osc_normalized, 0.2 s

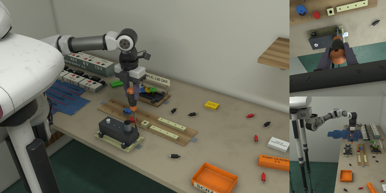R 648 -87 215, -1 -1 -100, -10 -100 1, 31. Camera -229 -677 892, 72 44 -55, 49 -87 -6

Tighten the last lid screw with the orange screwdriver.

[0.004, -0.016, 0.006, 0.015, 0.001, 0.650, 0.59]
